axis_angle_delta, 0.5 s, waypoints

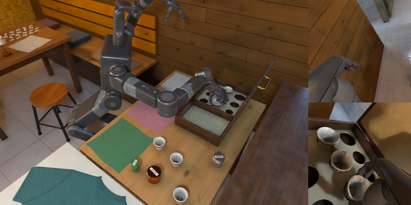R 613 -240 61, 0 0 -100, 98 -17 0, 47, tips 15 16 124, 24 78 125, 7 78 125, -10 41 60, -21 41 54. L 420 320 351, 0 0 -100, -100 0 0, 96, tips 15 12 123, 21 -106 124, 4 -106 125, -13 -107 122, -28 -104 102. Base. Camera 210 -1150 899, 2 75 -67, 100 -5 -2

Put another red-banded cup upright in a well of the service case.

right position: 0.0 0.0 -0.5; gripper: 4.8; thumb: 0.0 -0.1 0.0; index: 0.0 0.1 0.0; middle: 0.0 0.1 0.0; ring: 0.0 -0.1 0.0; little: 0.0 0.0 0.0
left position: 0.0 0.0 0.0
base: 0.0 0.0 0.0
